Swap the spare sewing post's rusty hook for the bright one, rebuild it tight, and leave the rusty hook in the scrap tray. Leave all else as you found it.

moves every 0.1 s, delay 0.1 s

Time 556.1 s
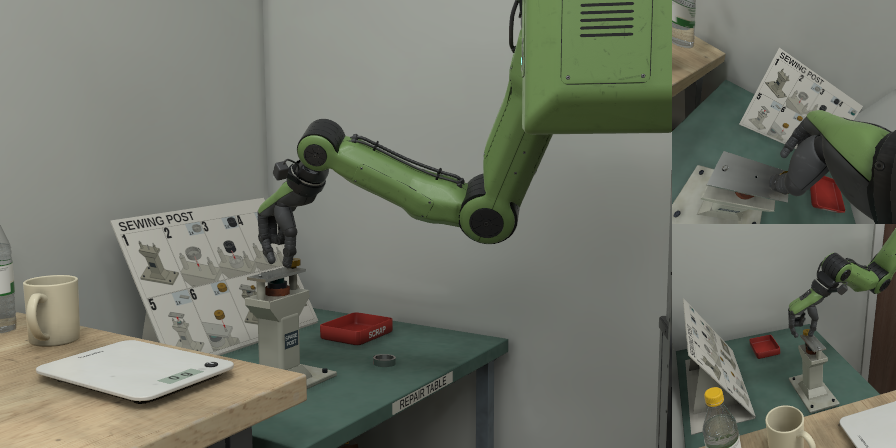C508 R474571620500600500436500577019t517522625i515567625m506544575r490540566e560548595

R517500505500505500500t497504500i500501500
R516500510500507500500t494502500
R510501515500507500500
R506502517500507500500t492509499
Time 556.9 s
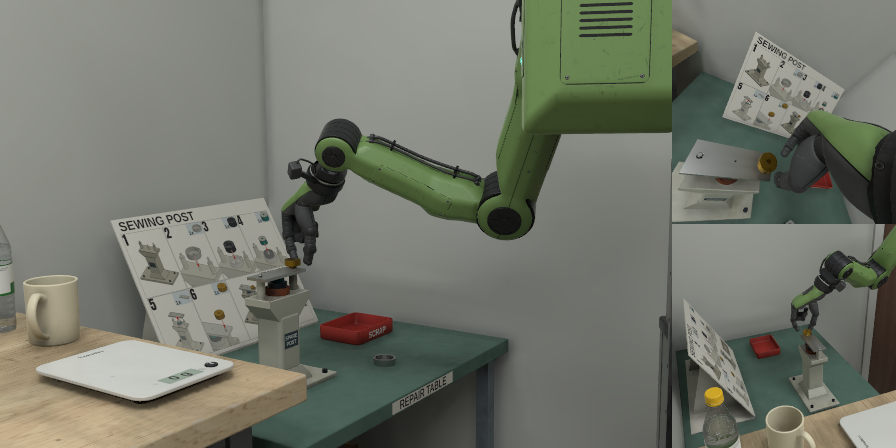C508 R484571623499600500447500585012t512529624i515568625m506544575r490540566e568547599

Rt503496501
hold
hold
hold
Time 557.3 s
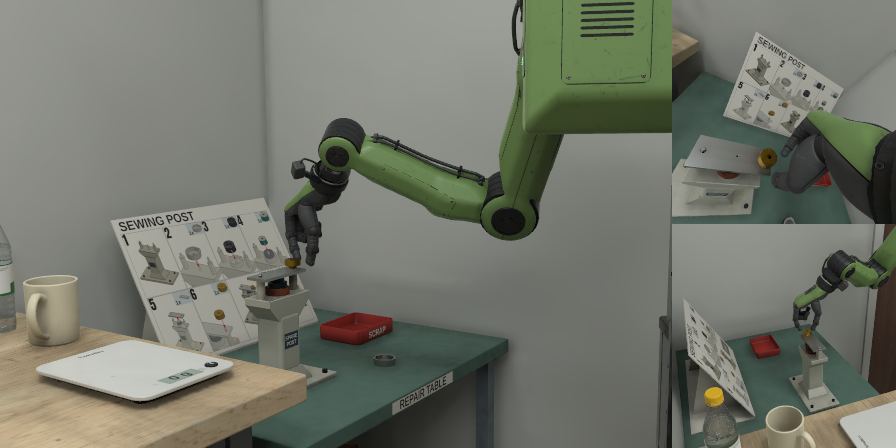C508 R485571623499600500447500585015t515526624i515568625m506544575r490540566e569547599

R505500489500496500500t500499500
R508500481500493500500
R501500487500494500500
R490500496500496500500
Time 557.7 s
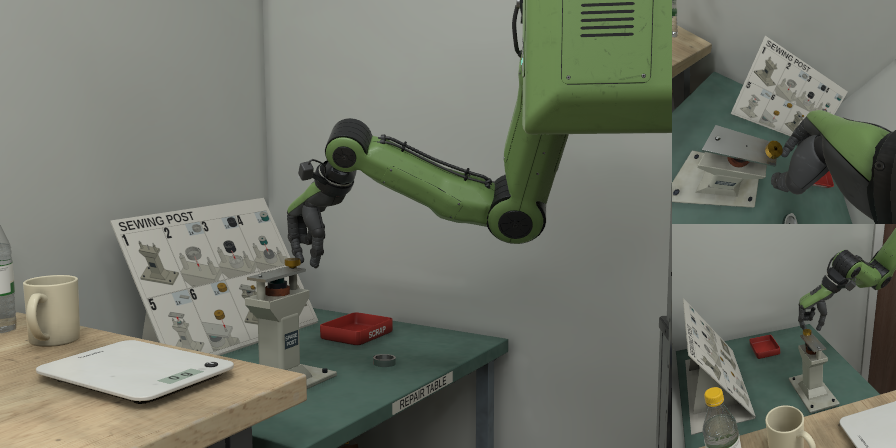C508 R487571618500600500442500581016t515525624i515569626m506544575r490540566e571548597

R484500496500495500500
R483499490500493500500i501497500
R488500484500492500500
R493500482500493500500i502490499
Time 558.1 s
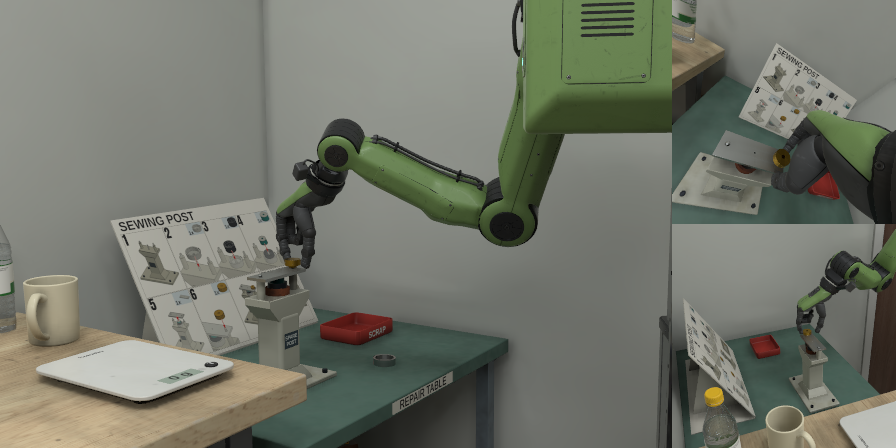C508 R483571617500600500437500577020t515525624i514576626m506544575r490540566e568549595

R492499494i502488498
R486499509500501500500i501489498
R483500520500504500500i500498500
R486501522500506500500i499503501
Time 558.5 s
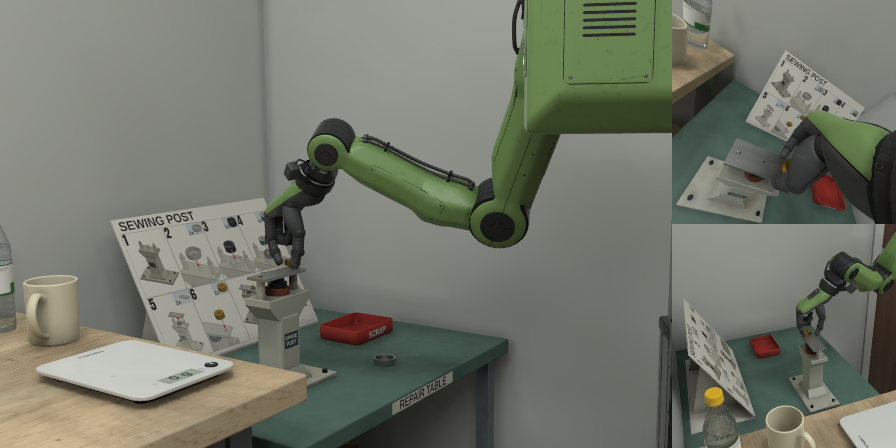C508 R477571616500600500433500574014t515525624i516564625m506544575r490540566e564549593

R498500513500505500500
R511499503500504500500t499504499
R517500504500505500500t497505499i500501500
R516500510500507500500t494503500
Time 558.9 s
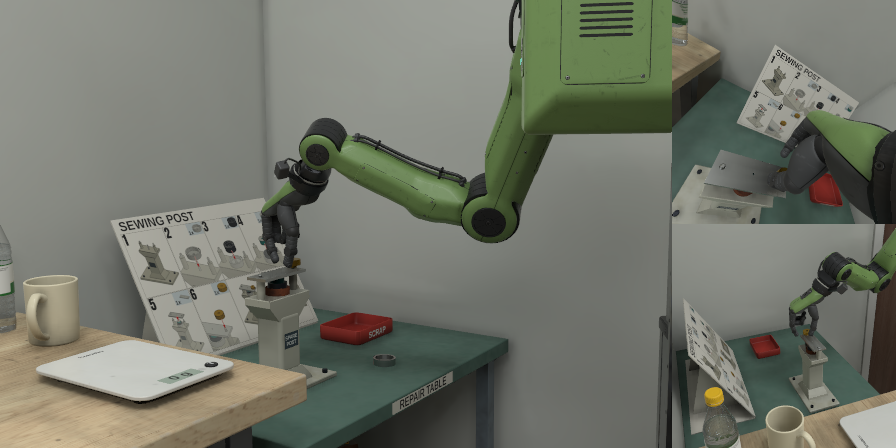C508 R477571620500600500439500579017t521524625i515567626m506544575r490540566e561548596

R510500515500507500500
R506501517501506500500t492509499
R509501506t494513498
R514501490500500500500t498513497
